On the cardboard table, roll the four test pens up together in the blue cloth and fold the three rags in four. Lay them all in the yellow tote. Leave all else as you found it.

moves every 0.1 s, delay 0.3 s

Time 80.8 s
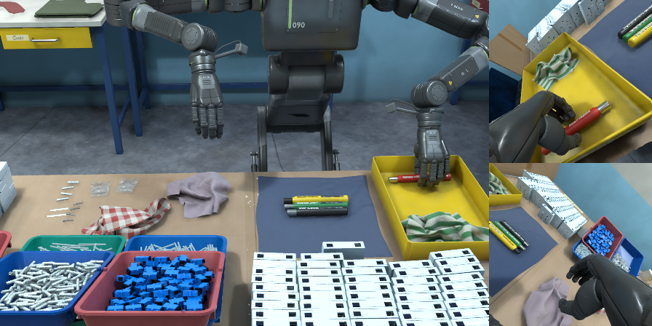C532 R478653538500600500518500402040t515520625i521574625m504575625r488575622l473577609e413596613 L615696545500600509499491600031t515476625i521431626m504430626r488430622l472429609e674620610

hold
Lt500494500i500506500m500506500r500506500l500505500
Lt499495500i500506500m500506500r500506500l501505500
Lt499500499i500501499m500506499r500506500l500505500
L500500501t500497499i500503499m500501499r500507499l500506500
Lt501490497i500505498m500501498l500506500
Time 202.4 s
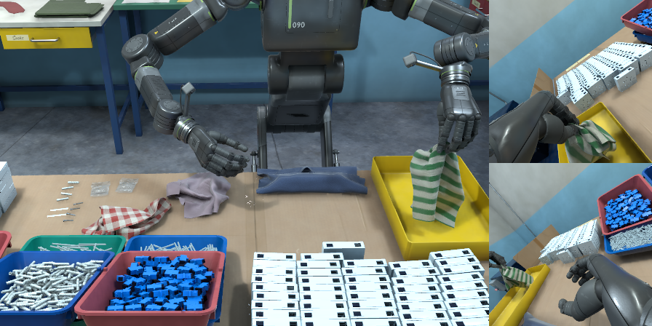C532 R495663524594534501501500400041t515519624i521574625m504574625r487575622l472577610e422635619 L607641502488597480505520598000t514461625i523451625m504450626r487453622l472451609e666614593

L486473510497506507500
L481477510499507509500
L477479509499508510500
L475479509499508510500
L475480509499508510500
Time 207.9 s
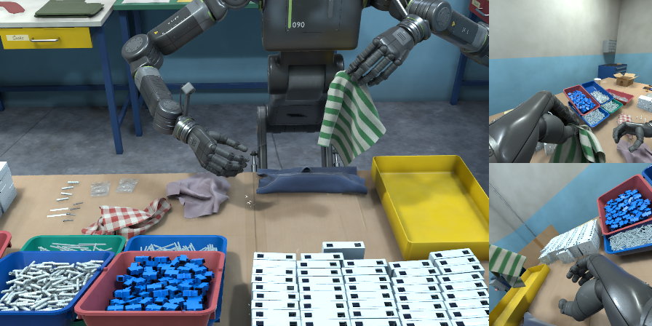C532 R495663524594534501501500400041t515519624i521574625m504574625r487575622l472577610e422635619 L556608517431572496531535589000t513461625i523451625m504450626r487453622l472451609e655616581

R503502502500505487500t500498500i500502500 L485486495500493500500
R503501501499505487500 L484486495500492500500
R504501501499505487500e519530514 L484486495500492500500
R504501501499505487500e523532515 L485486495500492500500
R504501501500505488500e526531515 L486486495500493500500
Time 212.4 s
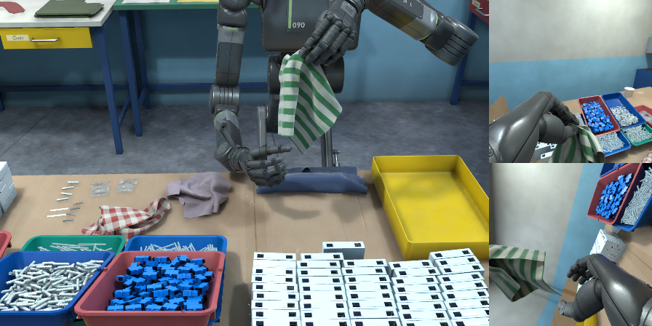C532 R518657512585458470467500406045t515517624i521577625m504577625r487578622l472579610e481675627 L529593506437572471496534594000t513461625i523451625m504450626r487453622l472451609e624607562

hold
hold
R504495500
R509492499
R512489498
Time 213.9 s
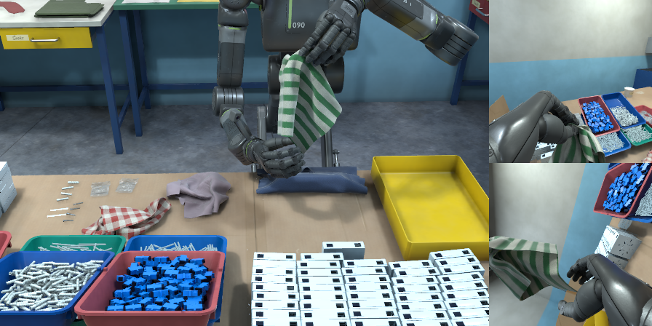C532 R529648510585458470467500406045t515517624i521577625m504577625r487578622l472579610e483675623 L529593506437572471496534594000t513461625i523451625m504450626r487453622l472451609e624607562

hold
Rt500505500i500495500m500495500r500495500l500496500
hold
Rt500505500i500495500m500495500r500495500
Rt500504500i500495500m500495500r500495500l500496500
Rt500504500i500495500m500495500r500495500l500496500
Ri500495500m500495500r500495500l500495500
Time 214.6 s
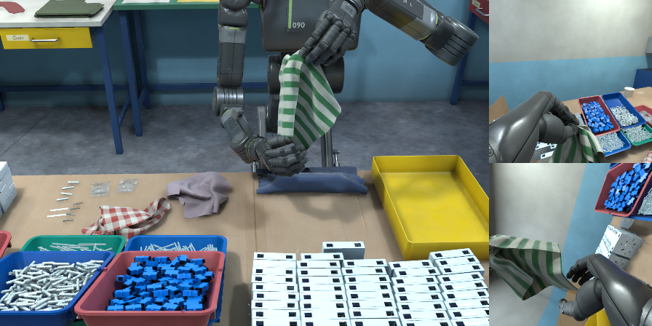C532 R529648509585458470467500406037t515521624i521572625m504573625r487573622l472575610e483675623 L529593506437572471496534594000t513461625i523451625m504450626r487453622l472451609e624607562

Rt500504500i500495500m500495500r500495500l500495500
Rt500504500i500495500m500495500r500495500l500494500
Rt500504500i500495500m500495500r500494500l500494500
Rt500504500i500495500m500495500r500494500l501494500
Rt500504500i500495500m500495500r500494500l501494500
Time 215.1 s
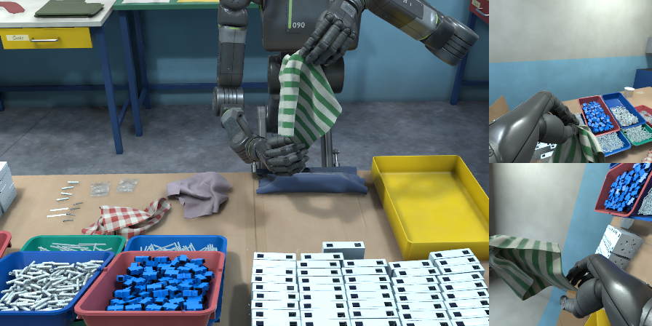C532 R529648509585458470467500406024t515526624i521565625m504565625r487566622l472569610e483675623 L529593506437572471496534594000t513461625i523451625m504450626r487453622l472451609e624607562

Rt500504500i500495500m500495500r500494500l500494500
Rt500504500i500495500m500495500r500494500l500494500
Rt500505500i500494500m500495500r500494500l500494500
Rt500505500i500494500m500495500l500495500
Rt500505500m500495500
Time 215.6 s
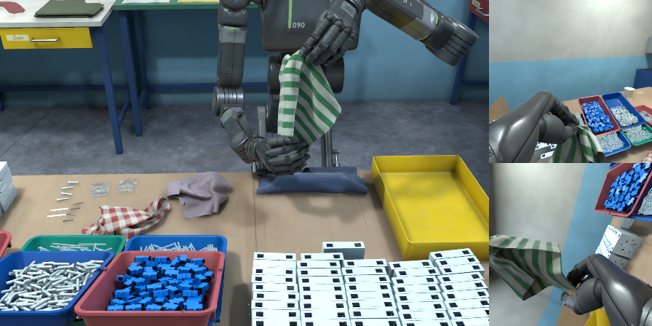C532 R529648509585458470467500406010t515532624i521557626m504558626r487556622l472559610e483675623 L529593506437572471496534594000t513461625i523451625m504450626r487453622l472451609e624607562

Rt500505500i500497500r500498500l500498499
Rt500505500i500495499m500494500r500495500l500495500
Rt500506499
Rt500508499
Rt500509497i499495498m500498498
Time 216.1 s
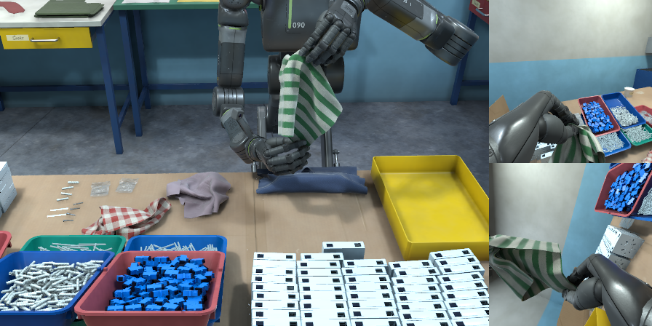C532 R529648509585458470467500406000t515538625i521552626m504551626r487551622l472552609e483675623 L529593506437572471496534594000t513461625i523451625m504450626r487453622l472451609e624607562

Rt501515495i499492497m500496497
Rt502521492i498488495m500494496
Rt502521492
hold
Ri500487495
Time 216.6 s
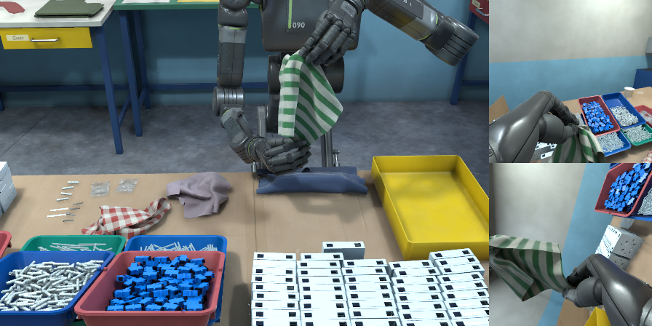C532 R529648509585458470467500406000t515539625i521551626m504549626r487547622l472548610e483675623 L529593506437572471496534594000t513461625i523451625m504450626r487453622l472451609e624607562

hold
hold
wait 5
R491492500500497505500 L506502502e509501503
R481486499501494510500 L512506502501501500500
R474482498502493513500e427477482 L515509502503501500500
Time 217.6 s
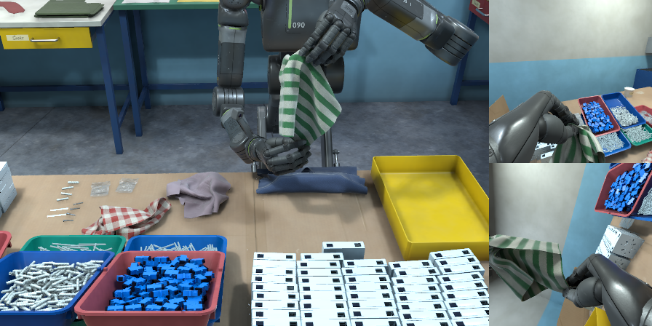C532 R529648509585458470467500406000t515539625i521550626m503548625r487547622l472548610e483675623 L529593506437572471496534594000t513461625i523451625m504450626r487453622l472451609e624607562

R475483499503493513500e429470481 L514509502503501501500
R476483499502493512500e437465482 L514508503502501501500
R476482499502492512500e444462483 L516508503502501500500
R476482499502492512500e450459484 L516508503503501500500
R477482499502492512500e457458486 L515508503
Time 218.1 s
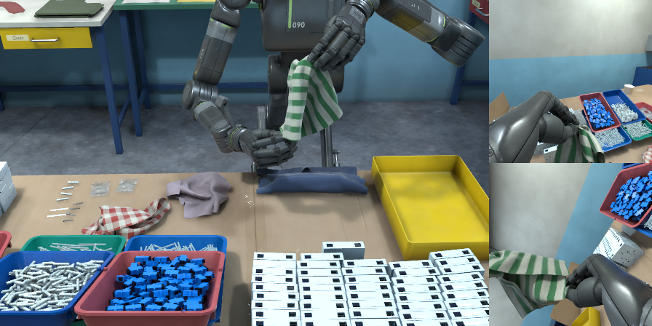C532 R519642509594475478477498403000t515539625i521550626m503548625r487547622l472548610e453663615 L534597507436573474497531595000t513461625i523451625m504450626r487453622l472451609e631609565

R478482499502493513500e463458487 L514508503502501500500
R479480499502493513500 L512509503502501500500
R482477500500494513500 L508509503503501500500
R484473500498495513500 L503509504503501500500
R487471501497495514500 L500510504503500500500
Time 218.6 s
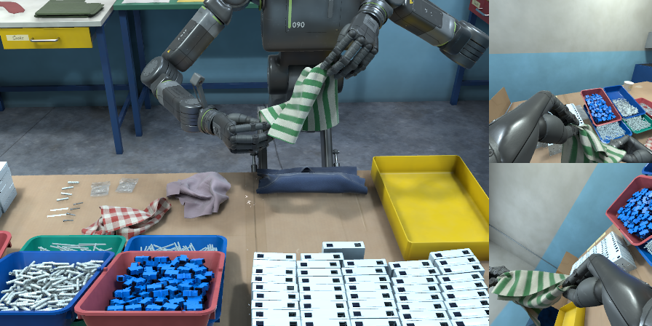C532 R507635509599496490490499401000t515540625i521550626m503548625r487547622l472548610e431642609 L542602508436574478498527596000t513461625i523451625m504450626r487453622l472451609e637612568

R488470501497495514500 L499510505
R488470502497495513500 L498509505502500500500
R488470502497495513500 L498509505503500500500
R488470501497496513500 L498509504503500501500
R489470501497496514500e495473492 L498510504503500501500
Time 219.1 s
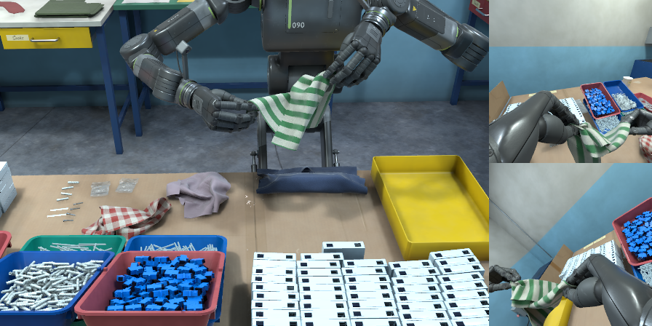C532 R499622509598520499500495400000t515540625i521551626m503548625r487547622l472548610e422625605 L542608509436575482499523597000t513461625i523451625m504450626r487453622l472451609e638615569

R491470502496496514500 L497509505
R493470502495497513500 L495509505501500500500
R495472503495497513500 L493509505
R497472503495498513500 L491509504
R499472503494498513500 L491509504
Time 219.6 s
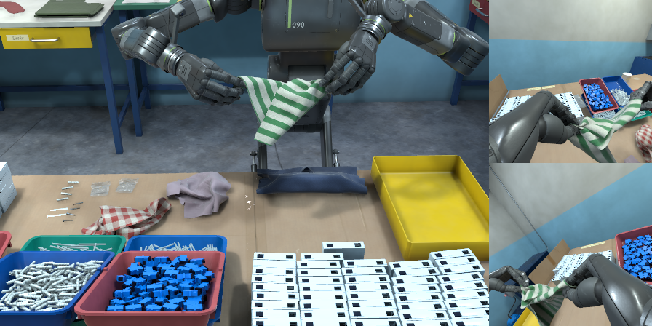C532 R493607510589544504510490401000t515540625i521551626m503548625r487547622l472548610e420613601 L540614512436575485499518598000t513461625i523451625m504450626r487453622l472451609e637617570

R500472503494498513500 L491509504
R499472503494498514500 L491509505
R499474503495499513500 L491509505
R500483503497499508500 L495506503m500506497
R501492502
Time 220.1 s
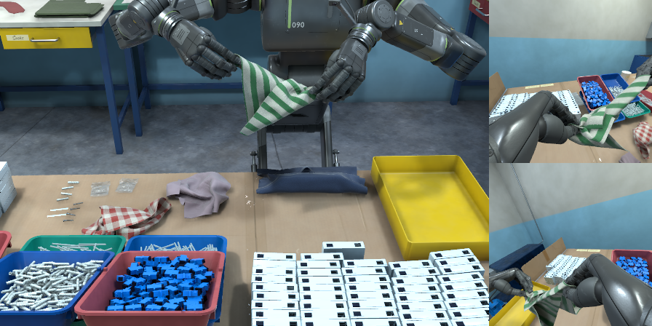C532 R491596510578563503516484403000t515540625i521551626m503548625r487547622l472548610e421605597 L535618513436575486499518598000t514461625i523451625m504450626r487453622l472451609e633621569

hold
L501499501
hold
Lt503480493i497510496m501504498r500499500l500499501
Lt502491496i498501499m500496499r499491500l498493501
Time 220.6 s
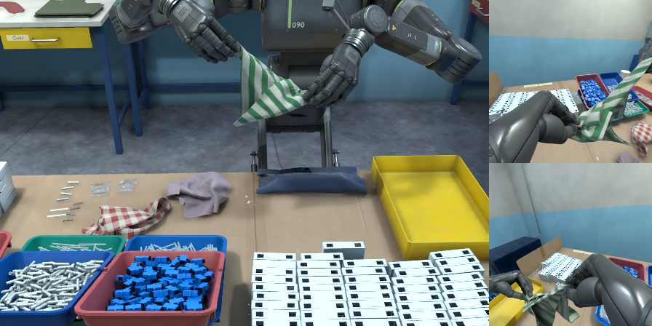C532 R490591511571570501519483403000t515540625i521551626m503548625r487547622l472548610e422602595 L533621514435575486499518598000t514461625i523451625m504450626r487453622l472451609e632622569

Lt502507499i498487501m500487500r499484501l499484501
Lt502515499i499482501m500486499r500483500l500482500
Lt501517500i499481499m500485500
Lt500511500i499488499r501491499l501492499
Lt500503500i499496499l501495499
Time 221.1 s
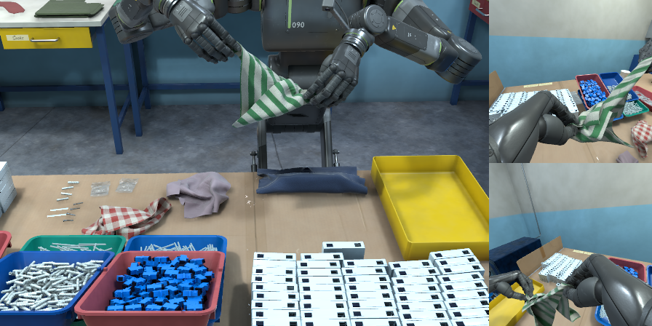C532 R490591511572570501518483403000t515540625i521551626m503548625r487547622l472548610e422602595 L533621514436575486499518598004t515463624i522445627m504442625r486442622l470440610e632622569

hold
Li500501500
hold
hold
L514501504503500497500t500502500i500498500m500498500r500498500l500498500e510493502
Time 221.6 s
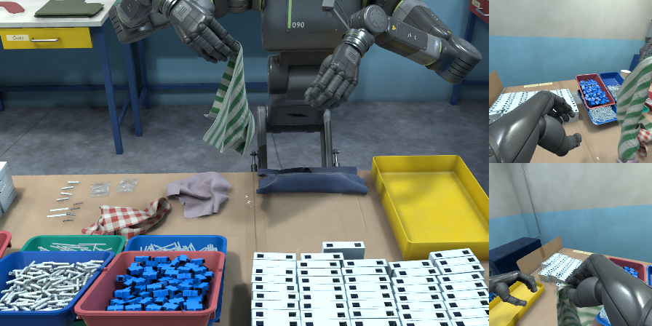C532 R490591511572570501518483403000t515540625i521551626m503548625r487547622l472548610e422602595 L533621514436575486499518598031t515476624i521430625m504431625r488430622l472428609e632622569

L526504507506499495500t500503500i500497500m500497500r500497500l500497500e519489505
L532506508507499494500t500508500i500492500m500492500r500492500l500493500
L529510510507499493500t500513500i500487500m500488500r500488500l501490500
L521516512505499490500t500516500i500484500m500484500r500485500l500485500
L512522515504500488500t500518500i500483500m500483500r500483500l500484498
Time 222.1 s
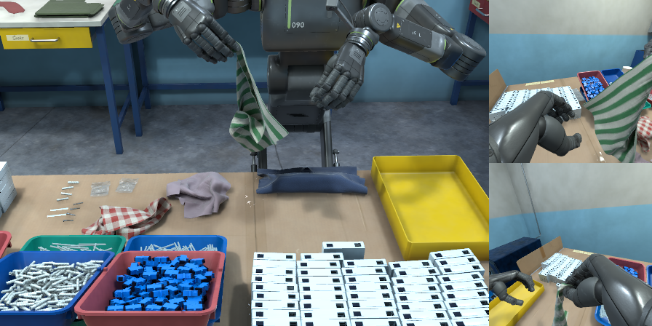C532 R490591511572570501518483403000t515540625i521551626m503548625r487547622l472548610e422602595 L540622515439579489499513599035t515478624i521428625m504428625r488428622l472426609e638619571

L507525516503500488500t500517500i500484500m500483500r500485500l500486496
L506526516503500488500r500489500l500491496
L507528517503499488500
L507528517503499488500l500498499
L507528517503500487500
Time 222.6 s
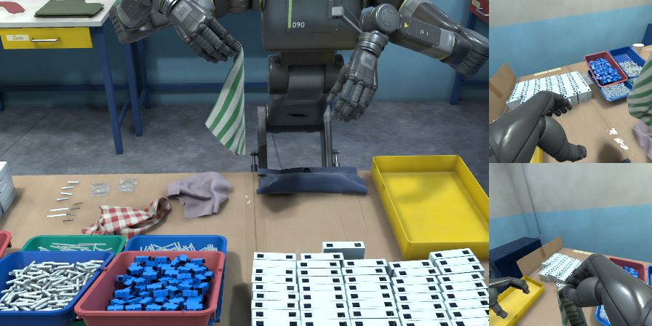C532 R490591511572570501519483403000t515540625i521551626m503548625r487547622l472548610e422602595 L549634523457590495499505600088t515504625i521402626m504402625r487403622l472402606e641619572

L505527516503500488500t500502500i500498500m500498500r500497500l500497498e495501497
L502528515502500489500
L498528515502500490500
L493529514501500492500
L490529513500500493500
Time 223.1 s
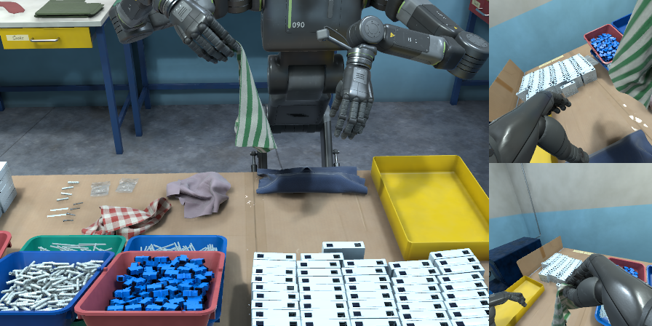C532 R490591511572570501519483403000t515540625i521551626m503548625r487547622l472548610e422602595 L552648530475597499499501600093t515507624i521399625m504400625r487399622l473402605e639620572

L488529512500500494500
L488530512500500494500
L489529511500500494500e481510497
L488529512500500493500
L488529512500500493500
